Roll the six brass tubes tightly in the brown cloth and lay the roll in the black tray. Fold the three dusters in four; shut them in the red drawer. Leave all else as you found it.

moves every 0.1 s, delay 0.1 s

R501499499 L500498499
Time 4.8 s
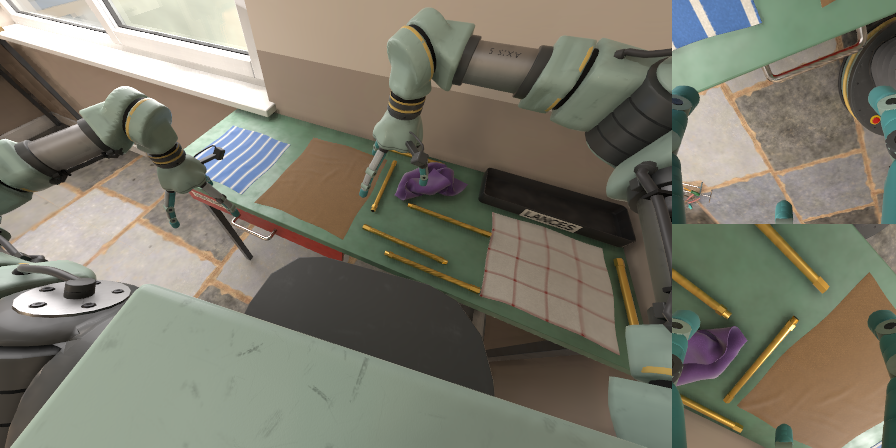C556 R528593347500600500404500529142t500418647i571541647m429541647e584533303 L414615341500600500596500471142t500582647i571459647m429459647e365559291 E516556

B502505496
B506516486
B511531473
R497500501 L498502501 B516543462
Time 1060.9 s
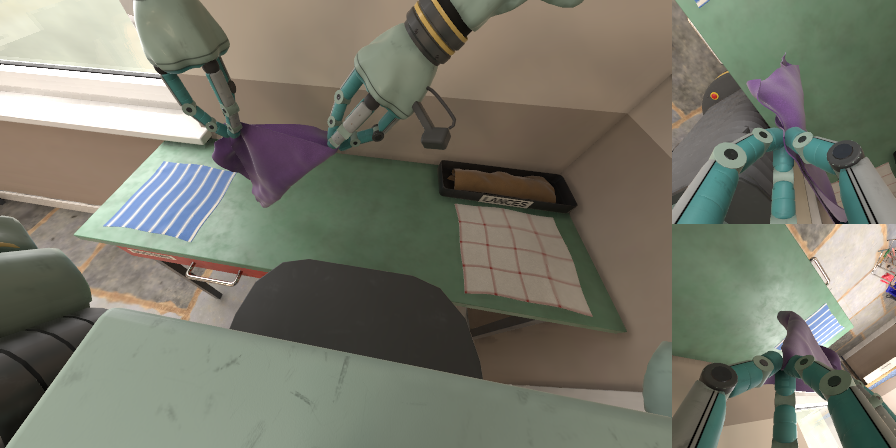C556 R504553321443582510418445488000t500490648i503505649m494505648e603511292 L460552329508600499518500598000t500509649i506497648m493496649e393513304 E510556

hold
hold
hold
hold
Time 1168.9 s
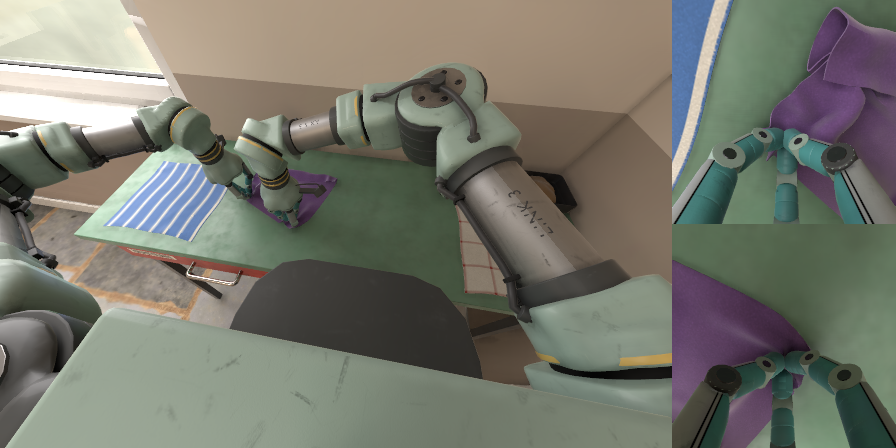C556 R470620340504600506445507417002t500492648i508505647m491504648e532537318 L435619363515598515570479568000t500506649i506497648m490497648e376552306 E510556

Rt500526484i472484478m527486478 Lt500468477i465520466m537518468
Rt500533476i464479465m535481465 Lt500467474i462521462m538519464
R500501498m534483468 L500502498i464522463m535518467
Ri469480469
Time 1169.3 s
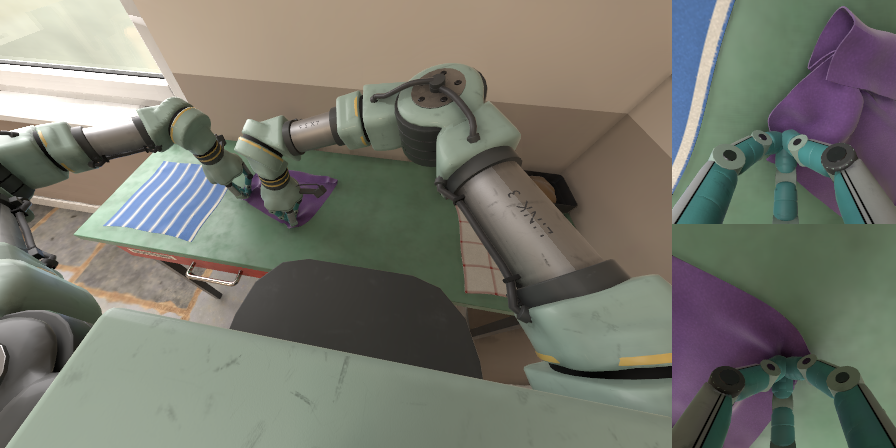C556 R470620340504600506445507417000t500497646i503504645m494502645e532537318 L434620363515598515570479568000t500505648i503496647m494499646e376552305 E510556

hold
Rt500529478 Lt500467475
hold
Lm536518466
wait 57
R501496498 L500498498
R501493498 L500495498
R501490498 L500491498
R501488499 L501489499
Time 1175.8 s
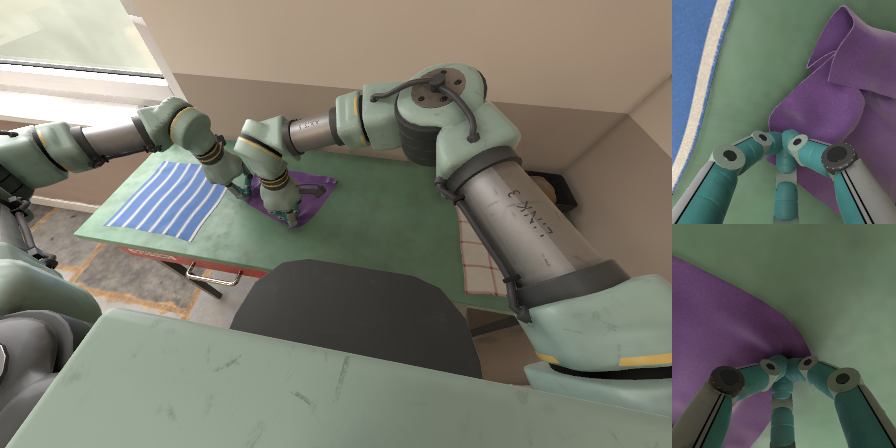C556 R470620340504600506445507417000t500496646i502506645m493502646e532537318 L434620363515598515570479568000t500505648i503495647m493499646e376551305 E510556

L501490499
hold
R501497499
L501498499
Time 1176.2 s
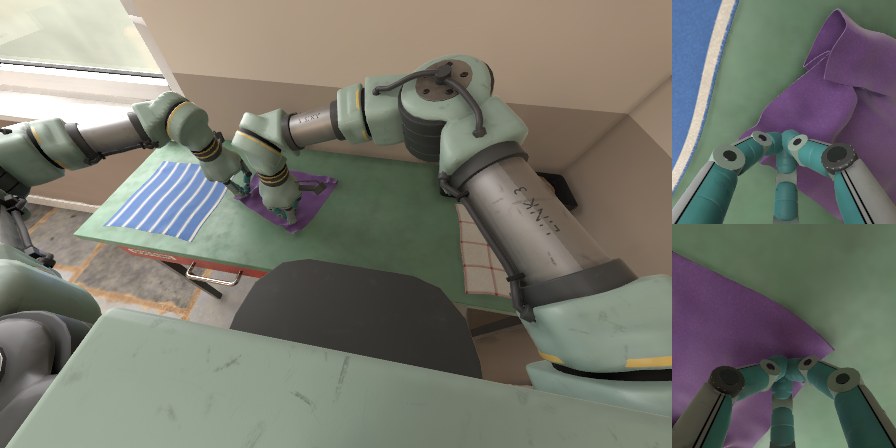C556 R473620334504600506445507417000t500496646i502506645m493502646e535538312 L437620357515598514570479568000t500505648i503495647m493499646e379553300 E510556

hold
Rt500529478 Lt500490494i490509493m512504494
Lt500491494
Rt500526480i473481473m531484472 Lt500490494i489509492m513505493
Rt500520486i479485482m524488481 Lt500484490i482512486m520508488
Rt500514491i486489489m517493488 Lt500483489i480512485m520508486
Rt500507495i494494495m509498494 Lt500487492i485510489m516506490
Rt500503497i499497498m504501498 Lt500489493i488508491m513504492
R501498499t500497498i503500499m500504499 L501498499t500497495i494504494m507500495
Rt500485500i513506501m490509501 L501497500t500512498i509496498m493492499
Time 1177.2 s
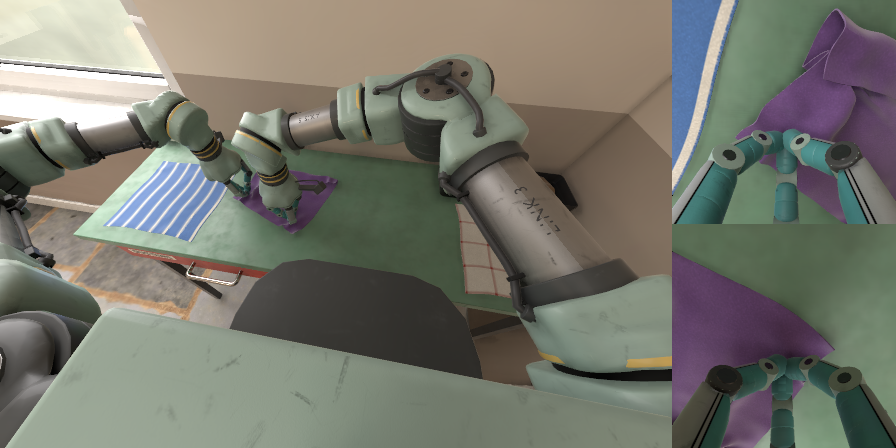C556 R473619334504600506445507417000t500495646i504506645m492503645e535537312 L437619357515598514570479568000t500506648i504496647m493499646e379553300 E510556

R502497500t500477501i520511502m483513502 L502496500t500518499i520489500m482485501
R502496501t500478501i519510502m483511502 L502495501t500522501i521488501m481485502
R502495502t500487500m489506501 L503495501m486491502
R502495502t500496500i506502500 L503494501i507496500
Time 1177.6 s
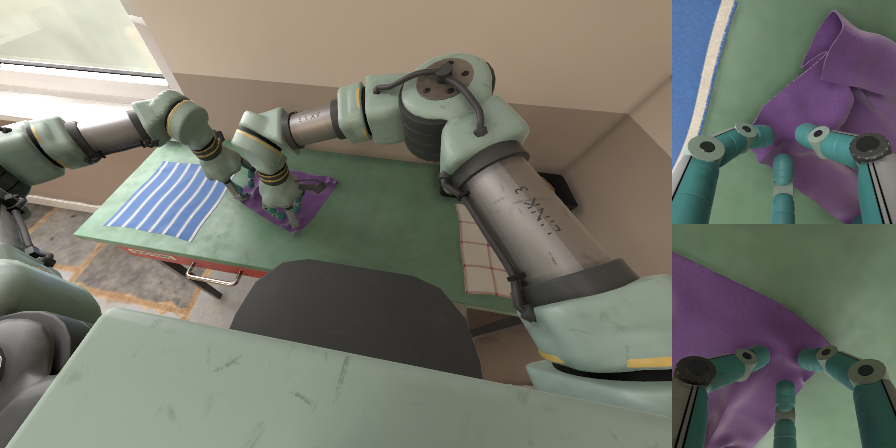C556 R473619334504600506445507417035t500474647i520514647m478514647e535537312 L438619357515598514570479568029t500523646i518488646m480487646e379553300 E510556

R503495502i502500500 L503494501t500502500i502499500
R503495502m500499500 L503494501
R503495502i500499500 L503495502t500499500i500501500m500501500
R503495501t500501500 L503495501
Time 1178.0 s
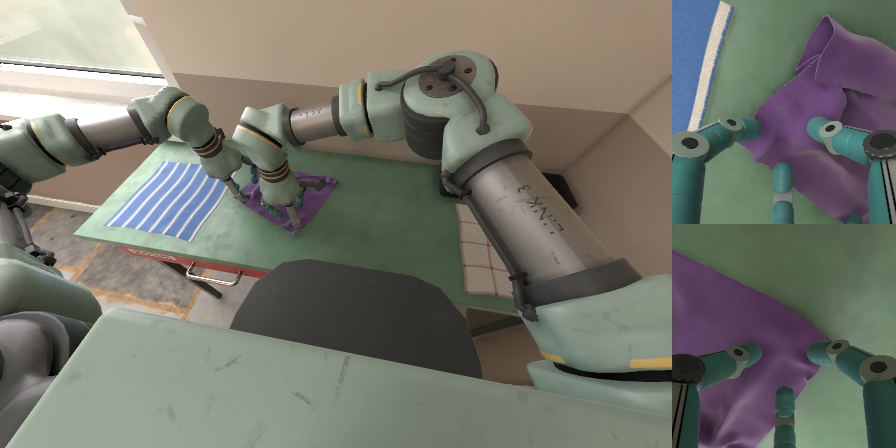C556 R474618335504600506445507417044t500470647i526516647m474516647e536537312 L438618358515598514570479568044t500530647i525484647m474484647e380552300 E510556

R502496501 L503495501
R502497501i499499500m501499500 Lt500499500m501501500
L502497500
hold
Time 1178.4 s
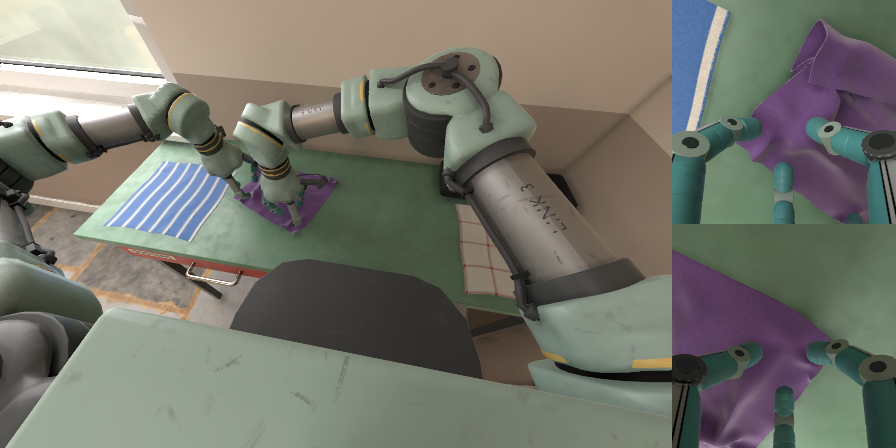C556 R474617336504600506445507417043t500471647i526515647m474515647e536536312 L439617359515598514570479568043t500529647i525485647m474485647e380552301 E510556

R501498499
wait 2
L500498499500503500500t500498499i497502499m503502499
L500498499500507500500t500491497i489507496m511507495
L500498499500512500500t500496499i496503499m505503498
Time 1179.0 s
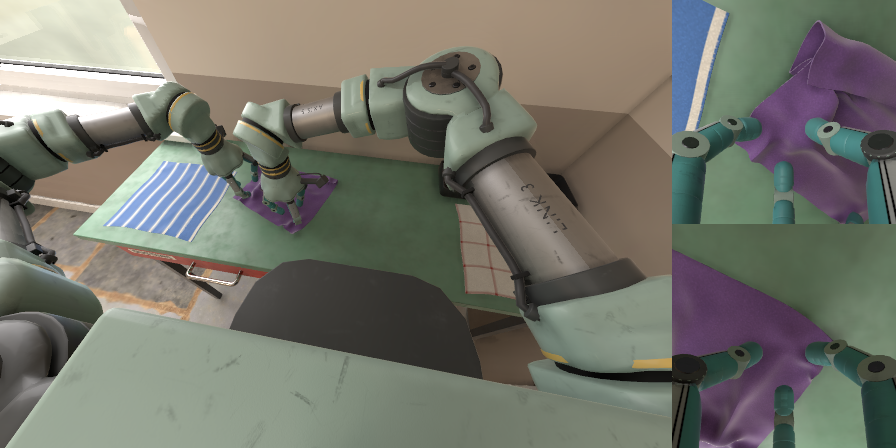C556 R474617336504600506445507417042t500471647i525515647m475514647e536536312 L439616359515598514571479568041t500529646i525485646m476486647e380552301 E510556

L500499499500517499500t500491497i489507495m512507495
L500499499500519499500t500504502i505497502m495497503
L499499499501521499500
L499499499501521499500
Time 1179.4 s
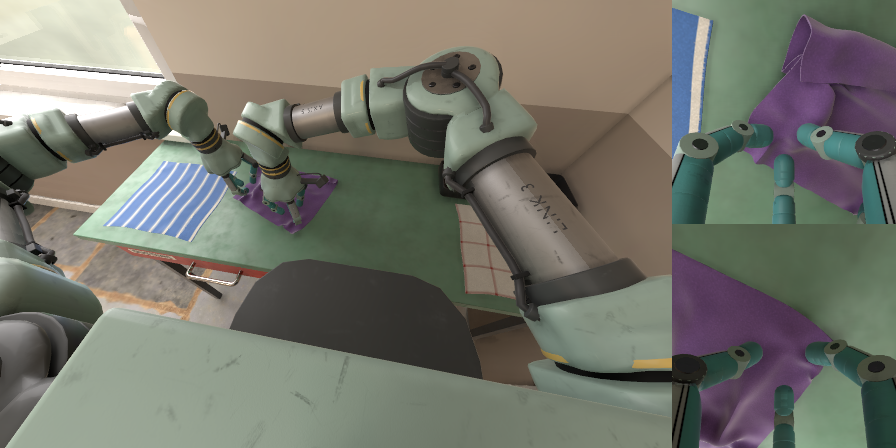C556 R474617336504600506445507417042t500471647i525515647m475514647e536536312 L439616359517598512580479556022t500521644i516491643m485491643e380552301 E510556

L499498499501521499500
L500498500500521500500
L500498500500520500500e504495506
L500499500500521500500
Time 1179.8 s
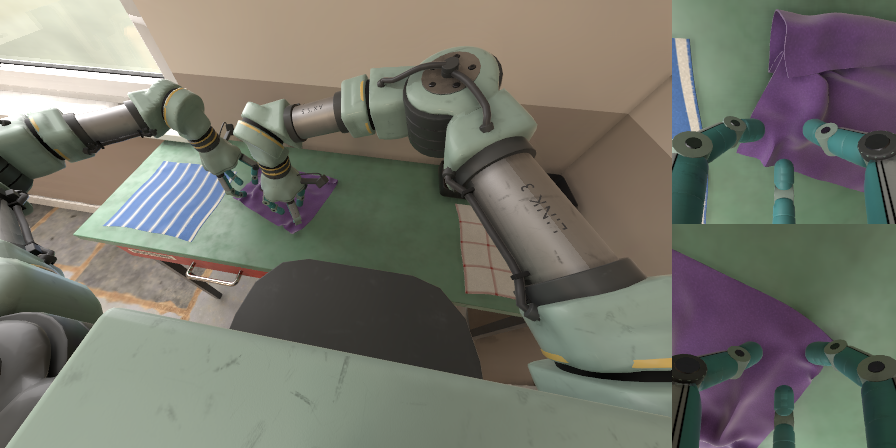C556 R474617336504600506445507417042t500471647i525515647m475514647e536536312 L439617359521598508590478536037t500527647i523487646m477487647e380551301 E510556

L499499499500520499500
L499499499500521499500
L499499499500521499500
L500498500500521499500
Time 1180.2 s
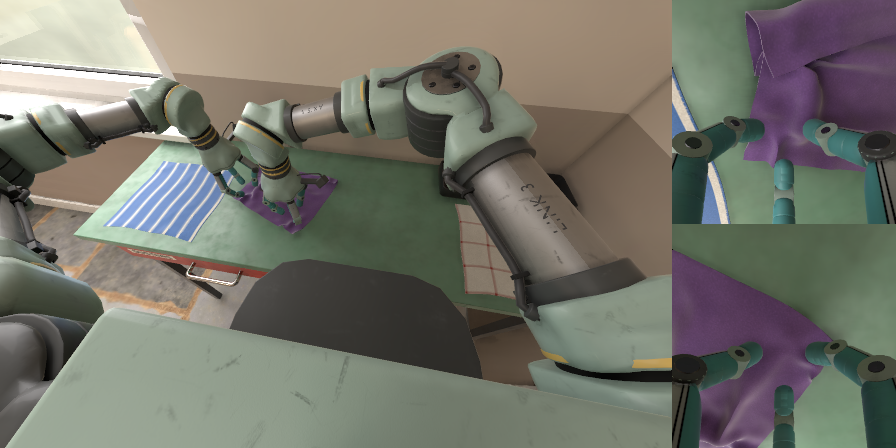C556 R474617336504600506445507417042t500471647i525515647m475514647e536536312 L438617359522597503596477515037t500527647i523487646m477487647e381550302 E510556

L500498500500521500500
R501500498501500500500 L500498500500520500500
R500501497502500499500 L500499499500520500500
R499503496503500499500 L500499499500520499500
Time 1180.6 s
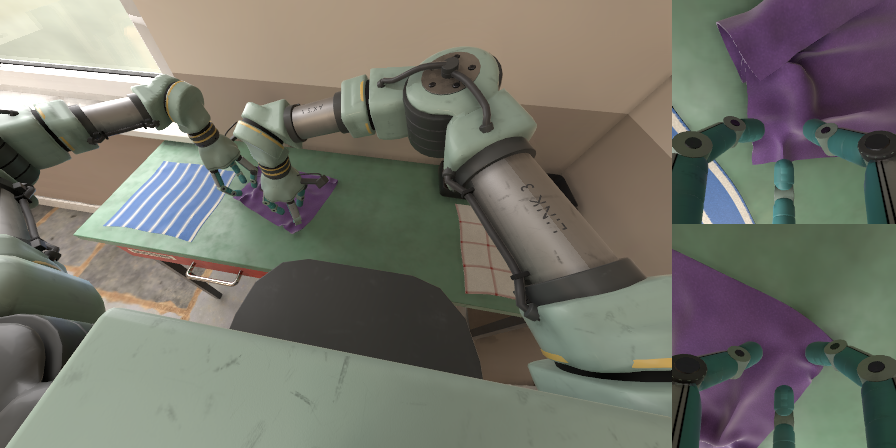C556 R474617336504600506445507417042t500471647i525515647m475514647e536536312 L438617359523597498597477493037t500527647i523487646m477487647e383550304 E510556

R498504496503500498500 L500499499501521499500
R498506495504500498500 L500499499501521499500
R498506495504500498500 L500499499501521500500
R498508495503500498500 L500502499500519500500
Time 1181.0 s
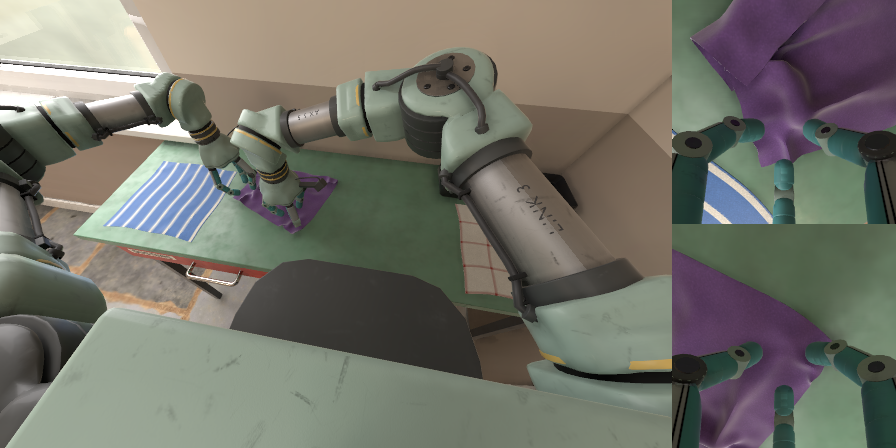C556 R474618335506599509445510417042t500471647i525515647m475514647e534536311 L438617359523597493593476471037t500527647i523487646m477487647e384549306 E510556

R499508497 L500506499500517500500
R500508498501500499500 L500512499500512500500
R501507499 L500516499500508500500
L501513499
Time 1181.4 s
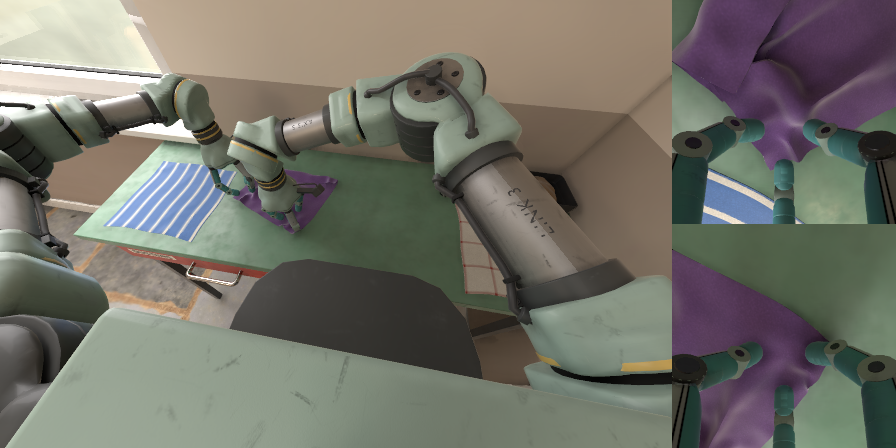C556 R473621334508599511445514418042t500471647i525515647m475514647e533537311 L437619359521597489585476454037t500527647i523487646m477487647e386549308 E510556

hold
Lm499499500
hold
Rm500501499 Li500500501
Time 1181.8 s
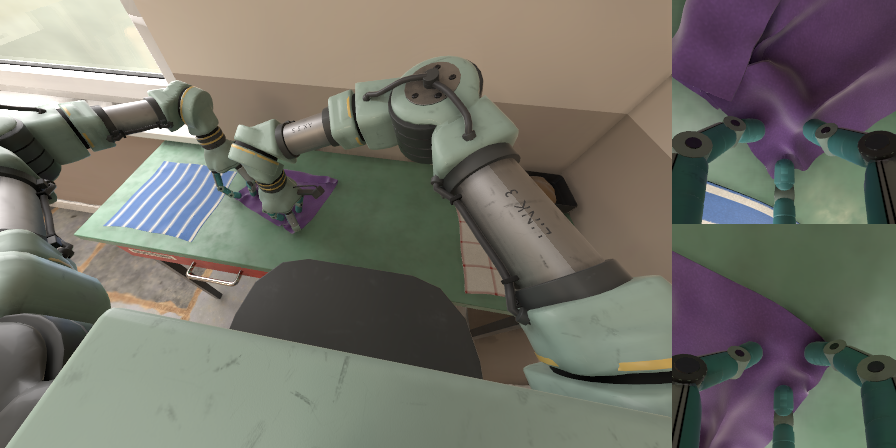C556 R470620340508599512445514417041t500471647i524514646m475514647e530535317 L435620365521597488584476451036t500527647i523487646m478488646e384548314 E510556

Lm498498501
Rt500505500i496498500m505498500 Lt500495500i497501501m503501501
R500500498m503498501 L501501498i497501501
Rt500505500m503498501 L501502498t500495500i496502501m504501501
R499500497t500505500i497498501m504498500 L502502497t500495500i496502500m504501500
Rt500505500i497498501m505498500 Lt500495500i496502500m504501500
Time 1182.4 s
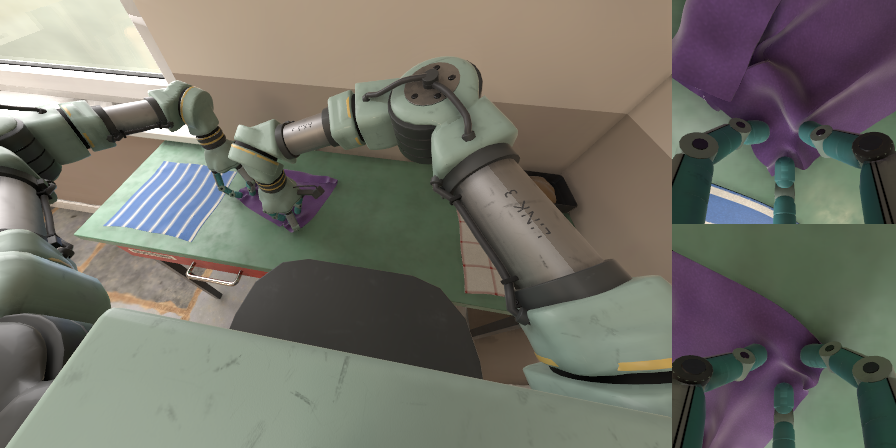C556 R470620340508599512445514417033t500476647i521512646m478512647e529536317 L435620365521597488584476451028t500522647i519489646m481490646e384548314 E510556

R499501497t500505500i496498500m505498500 L502502497t500495500i496501501m504501501
Rt500505500i496498500m504498500 L502501497t500495500i497501501m503501501
R499500497t500505500i496498500m504498500 L502501497t500495500i497501501m503501501
R500500497t500505500i496499501m504498500 Lt500495500i496501501m503501501
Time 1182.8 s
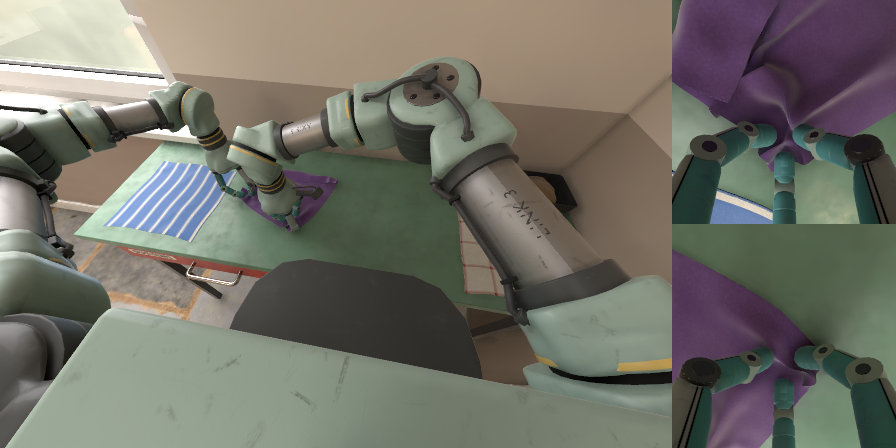C556 R470620340508599512445514417022t500482647i517509646m483509646e529536317 L435620364521597488584476451016t500517647i514493646m486492646e384548314 E510556

R500500497t500505500i497499501m504498500 L502501497t500495500i496501501m503501501
R500500497t500505500i496499501m504498500 L502501496t500495500i496501501m503501501
R499500497t500505500i496498500m505498500 Lt500494499i496502500m504502500
R499501497t500505500i496498500 L502502496t500494499i496502500m504502500
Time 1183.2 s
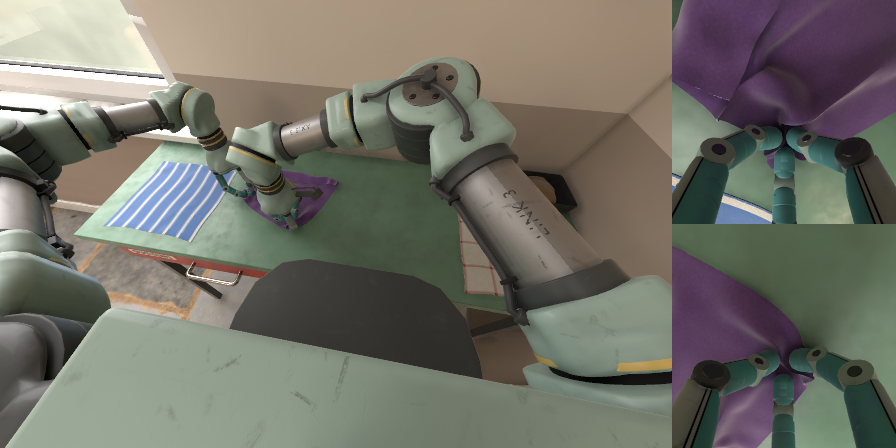C556 R470620339508599512445514417011t500488647i512506646m487507647e529536317 L436620364521597488584476451006t500511647i509495647m490495646e384548314 E510556

R499501497t500505500i496498500m505498500 Lt500494499i495502500m504502500
Rt500506500i496499500m505498500 L502502497t500495499i499500500m505502500
R500501497t500506499i497500500m505498500 L502503496t500492496i491504495m508504495
R500501497t500504499i499501500m506498500 Lt500480488i477513483m523512484
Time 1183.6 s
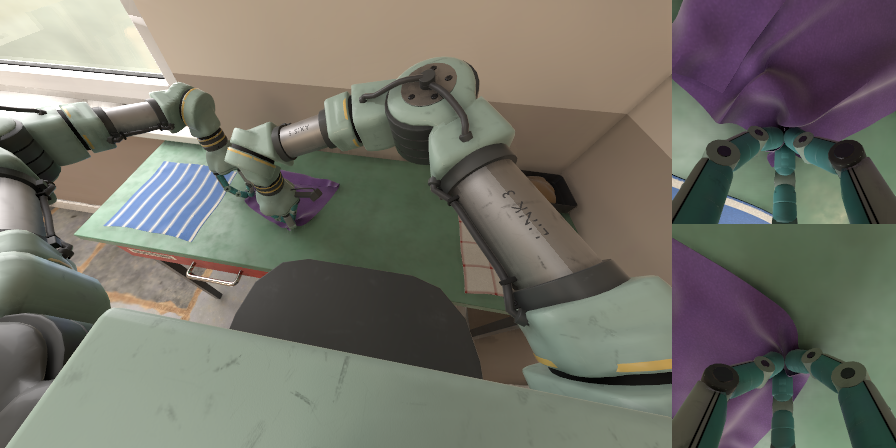C556 R469620339508599512445514417004t500492648i510504647m489504647e528536317 L436620363521597488584476451003t500509648i508496648m491496648e384548314 E510556

Rt500502498m507498499 L502503497t500472480i466519470m533518470
Rm507498499 Lt500470478i463520466m535518467
Rm508497499 Li468519468
Rt500514493i485492491m516493489
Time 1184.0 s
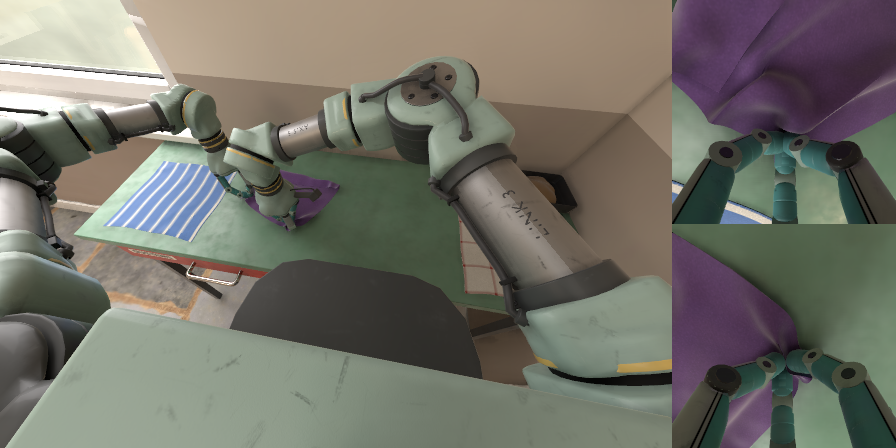C556 R469620338508599512445514417002t500492648i511505647m493502648e528535317 L436620363521597488584476451000t500504646i504497645m494498645e384549314 E510556

Rt500525485i472485479m528486476 Lt500472479
Rt500532477i463480466m536481462
hold
Ri465480467
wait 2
Ri465480468 L500497499
L500493498
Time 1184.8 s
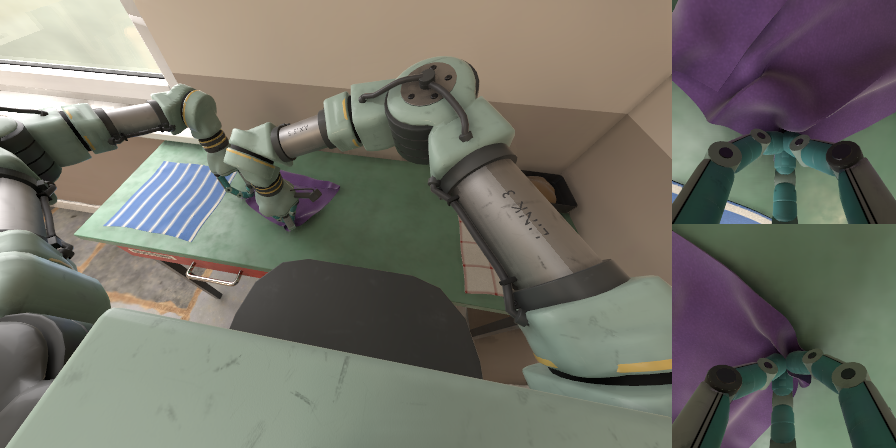C556 R469620338508599512445514417000t500494647i509505646m494502647e528535317 L437620363521597488584476451000t500505646i504497645m494498645e384549314 E510556

L500490499
L501488499
L501490499
hold
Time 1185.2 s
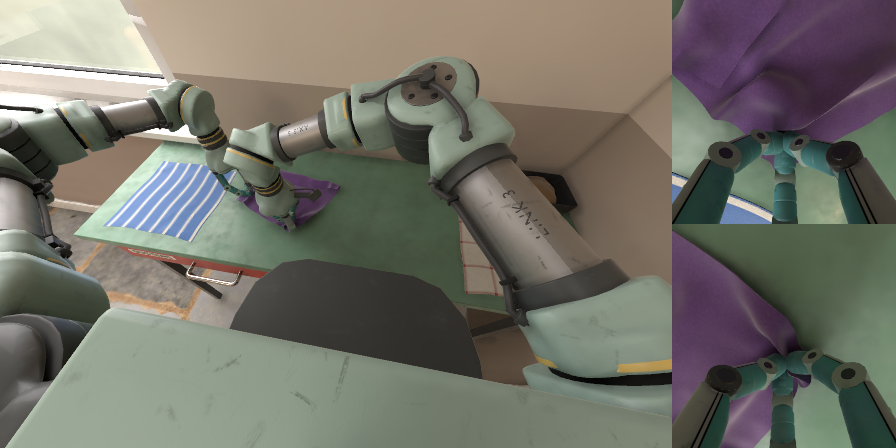C556 R472622332508599512445514418000t500494647i509505646m494502647e531538311 L439620357521597488584476451000t500505646i504496645m494498646e386550308 E510556

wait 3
L501498499t500476482i472518473m530516473
L501496500t500496493i491506490m511505489
L501495500t500516499i516491500m485490500
L501493500t500528501i526485502m476484502
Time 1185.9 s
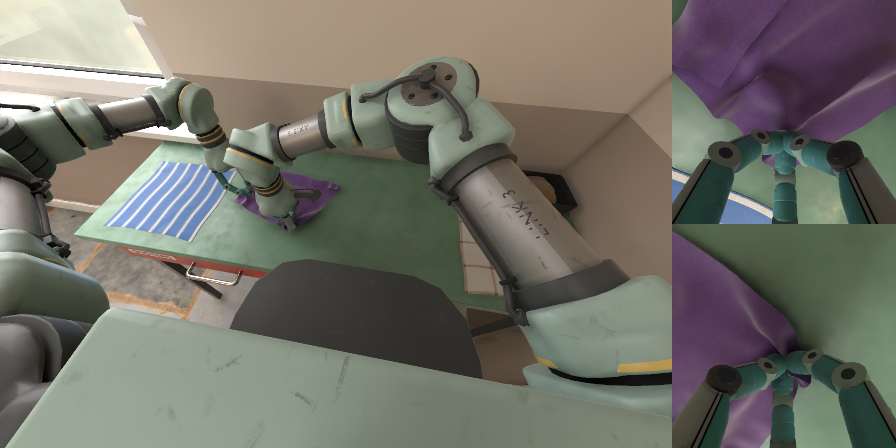C556 R472622332508599512445514418000t500494647i509505646m494502647e531538311 L439619357521597488584476451000t500506646i505497645m494498645e386550308 E510556

L501492500m477484503
L501492500t500518502
L501492500t500507500m494496500
L501492500t500502500i502499500m498499500
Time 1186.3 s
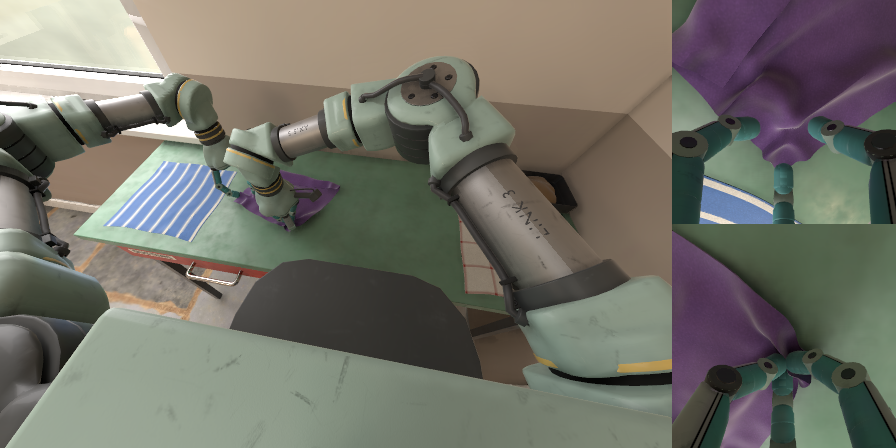C556 R472622332508599512445514418000t500494647i509505646m494502647e531538311 L439618357521597488584476451050t500533647i528483647m472483647e386549308 E510556

L501492500
L501491500m500501500
L501492500
L501492500
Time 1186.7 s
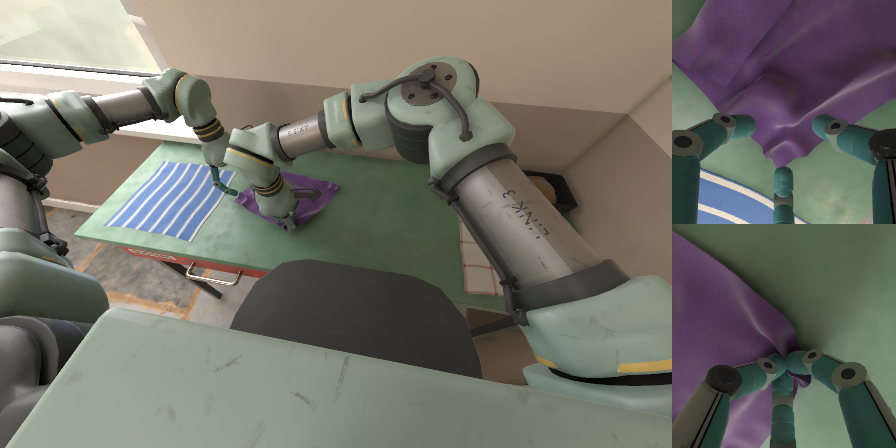C556 R472622332508599512445514418000t500494647i509505646m494502647e531538311 L440616358521597488584476451054t500535647i530482647m470482647e386548308 E510556

L501493500
L501494499
hold
L500497499
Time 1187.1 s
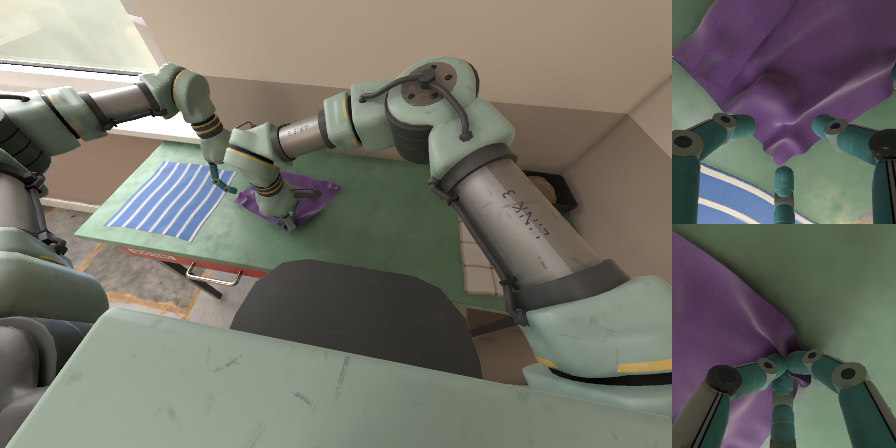C556 R472622332508599512445514418000t500494647i509505646m494502647e531538311 L440614358521597488584476451054t500535647i530482647m470483647e387547308 E510556

hold
hold
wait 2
L501501498
L501503498500499500500
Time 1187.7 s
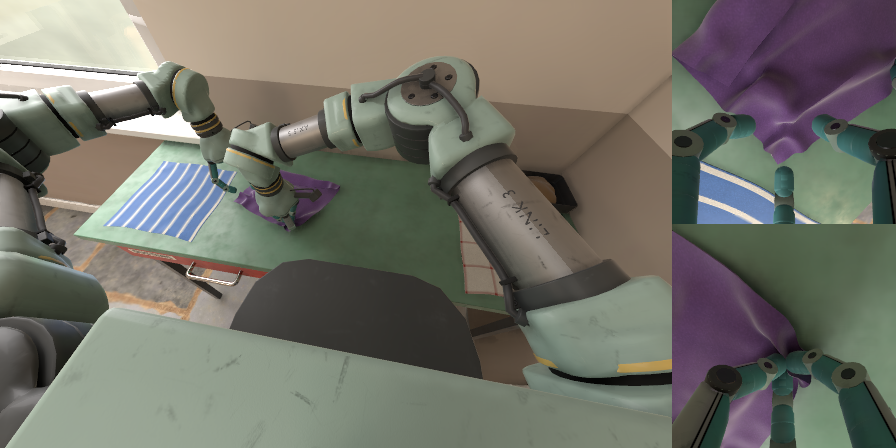C556 R472622332508599512445514418000t500494647i509505646m494502647e531538311 L440613358521597488584476451054t500535647i530482647m470483647e387547308 E510556

L502507497500498500500
L502510497
L502512496500498500500
L502513496500498500500
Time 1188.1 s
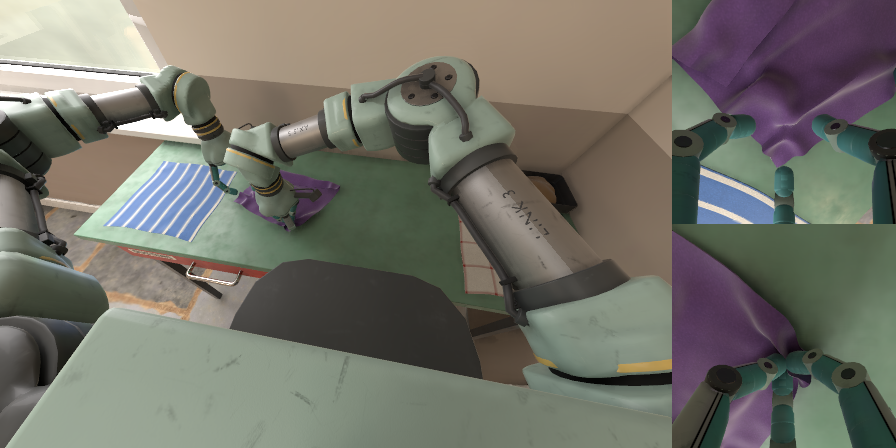C556 R472622332508599512445514418000t500494647i509505646m494502647e531538311 L440615357521597488585476452054t500535647i530482647m470483647e386548308 E510556

L501513497
L501513498
L501512499
L501509499
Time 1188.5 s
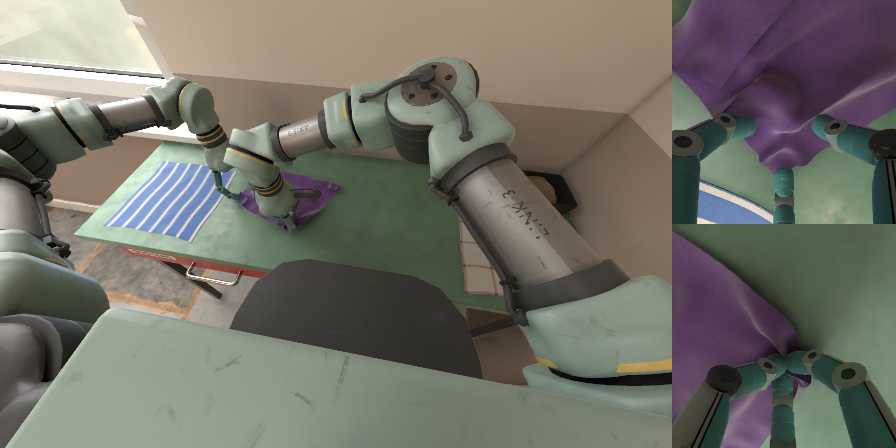C556 R472622332508599512445514418000t500494647i509505646m494502647e531538311 L440620357521597488585476454054t500535647i530482647m470483647e386550308 E510556

hold
hold
Lm500499500
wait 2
L500503498t500495500i497502501m504501501
L499503499
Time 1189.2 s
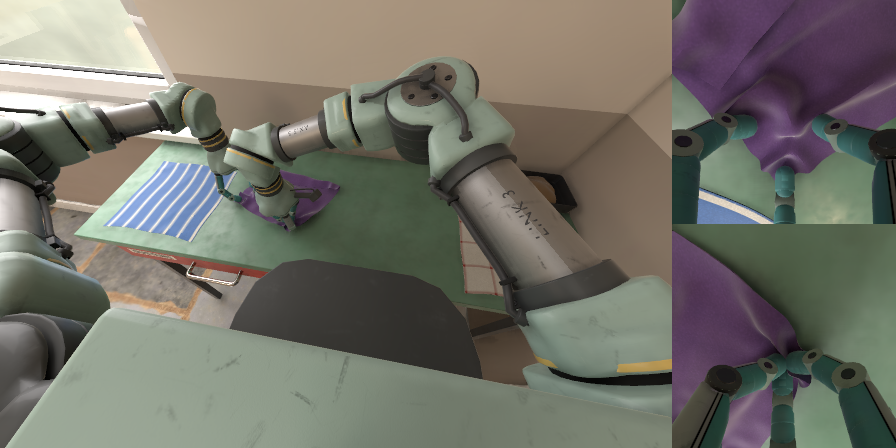C556 R469620338508599512445514417000t500494647i509505646m494502647e528535317 L437619363521597489586476454052t500535647i529483646m470484646e383549314 E510556

Lt500495500i496502501
L498503499t500495500i496501500m504501500
Lt500495500i495501500m504501500
L498502499t500495500i496501500m504501500
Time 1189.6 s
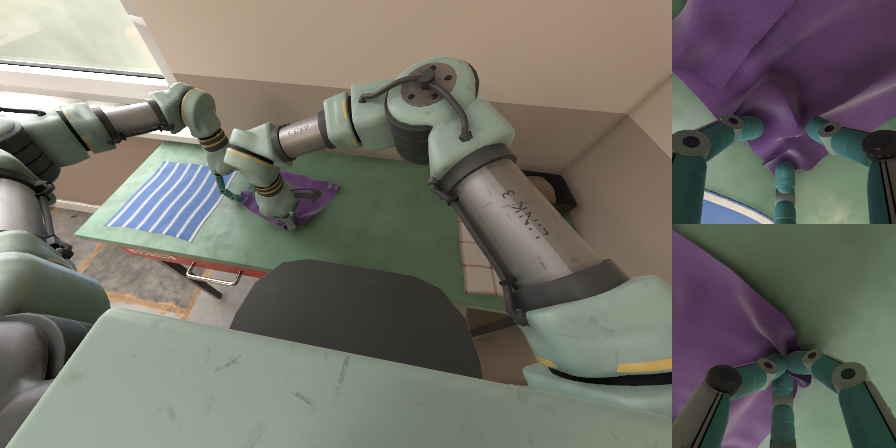C556 R469620338508599512445514417000t500494647i509505646m494502647e528535317 L437619363521597489586476454041t500529647i525487646m475487646e383549314 E510556

Lt500495500i496501501m503501501
L498502499t500495500i497501501m503500501
Lt500495500i497501501m503500501
L498502500t500495500i496501501m504501501
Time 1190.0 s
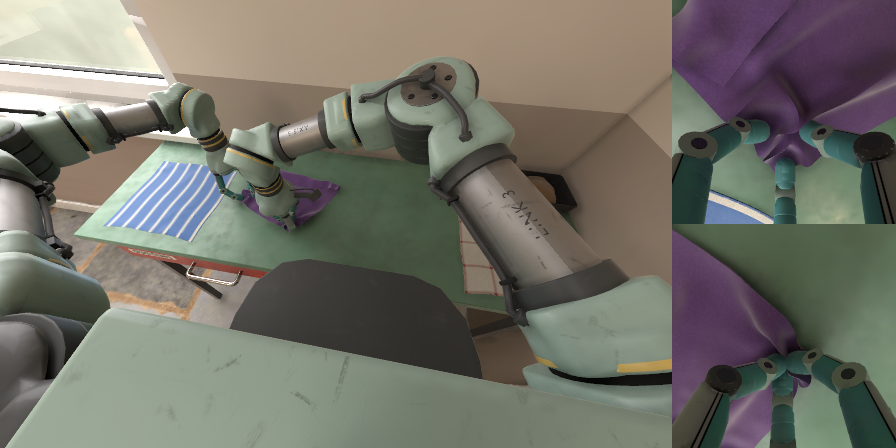C556 R469620338508599512445514417000t500494647i509505646m494502647e528535317 L436620363521597489586476454029t500523647i520490646m479490646e383549313 E510556

Lt500495500i496501501
L498502500t500495500i496501501m504501501
Lt500495500i496501501m504501501
L498502499t500495500i496501501m504501501
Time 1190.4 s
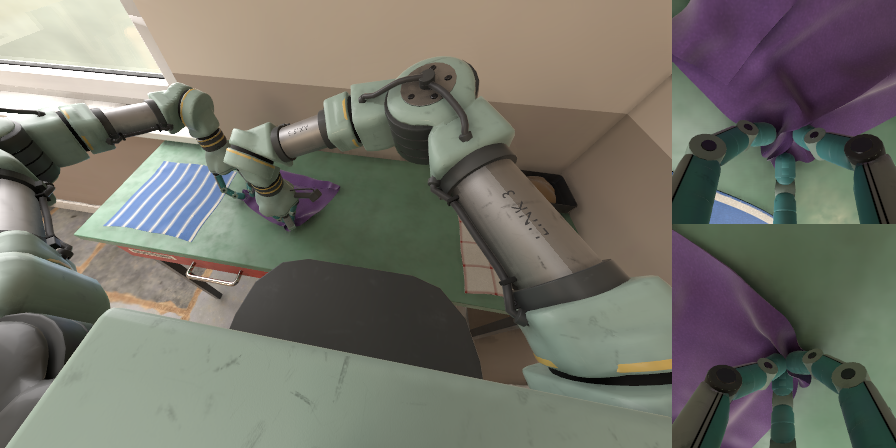C556 R469620338508599512445514417000t500494647i509505646m494502647e528535317 L436620364522597489586476454018t500517647i515493646m484492646e383549313 E510556

Lt500495500i496501501m504501501
L498502499t500495500i495501500m504501500
Lt500495500i495501500m504501500
L498503500t500494500i494501500m505501500
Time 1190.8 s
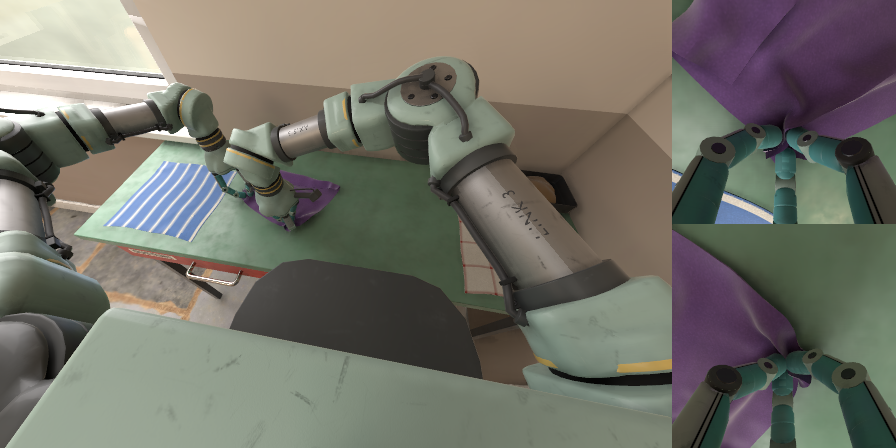C556 R469620338508599512445514417000t500494647i509505646m494502647e528535317 L435620364522597489586476454007t500511647i511496647m488495647e383549313 E510556

Lt500493499i498499500m505501500
L498503499t500498499m505501500
Lt500498498m506502499
Lm507502499
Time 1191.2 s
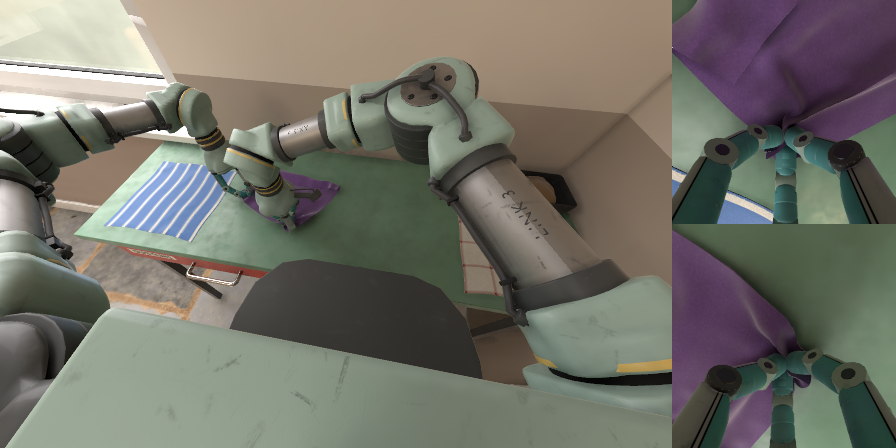C556 R469620338508599512445514417000t500494647i509505646m494502647e528536317 L435620364522597489586476454004t500510649i510496647m491497647e383549313 E510556

L499503499t500490496i491503496m509502496
Lt500479488i477510485m522509484
Lt500469480i466517472m532515471
Lt500467476i464519466m534516466
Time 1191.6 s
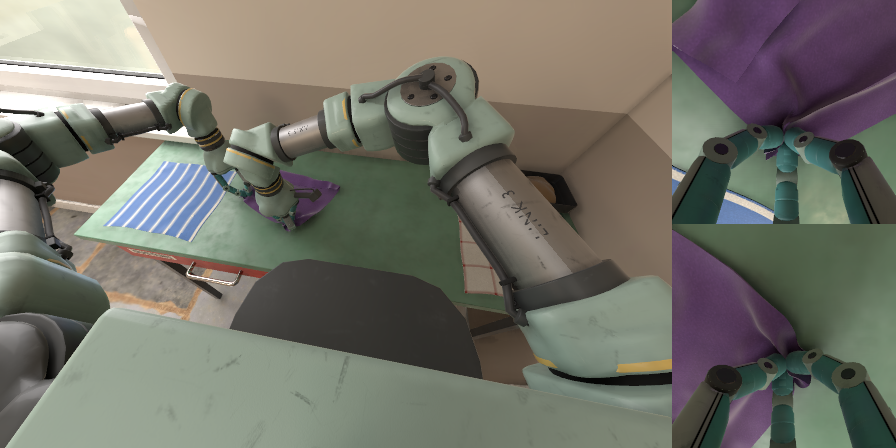C556 R469620338508599512445514417000t500494647i509505646m494502647e528536317 L434620364522597489586475454001t500509648i510496646m494501645e383549313 E510556

Li464519467m532514469
hold
Li465519468m532514470
hold
R501498499 L500499498500499500500
R501493498499499500500 L501494498
R502484498499497501500 L501486496500498500500
R504474497498496502500 L502476493500497500500
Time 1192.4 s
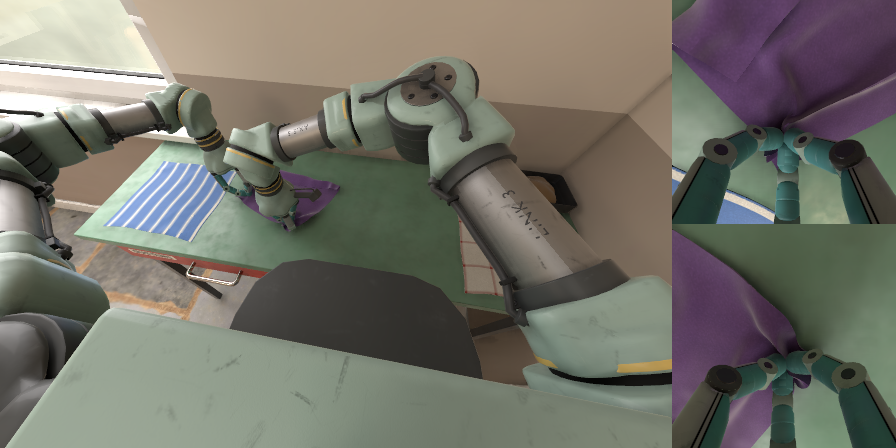C556 R469620338508599512446514417000t500494647i509505646m494502647e528535317 L434620364522597489586475455000t500509648i509496646m495501644e383549313 E510556

R506467496498495502500 L503468490500495500500
R507463495498495503500 L503465487501494500500
R507463493499494504500 L503466484501493500500
R507464492500494505500 L502467482501493500500
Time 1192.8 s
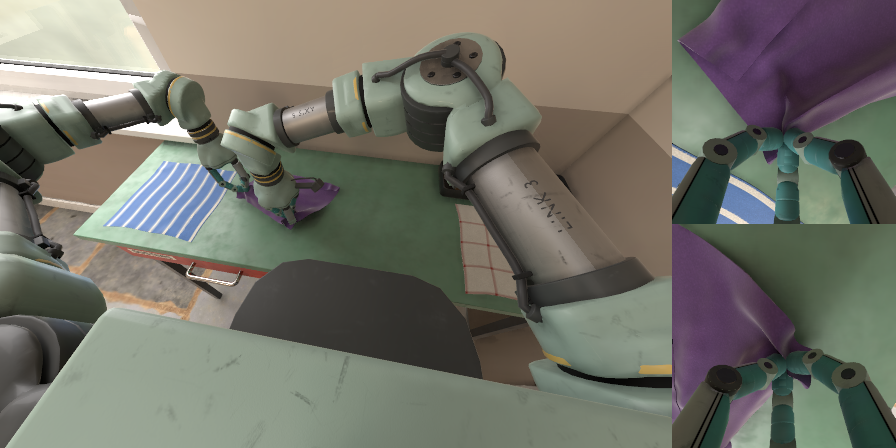C556 R473614331505599510449511415000t500494647i509505646m494502647e535532311 L438615356523597490587475458000t500509648i509496646m495501644e384548305 E510556

R508464491501493506500 L502468481500493499500
R509464490501493507500 L502469480500493499500
R509464489501493507500 L503469480500493499500
R510465489501494507500 L503469479500493499500
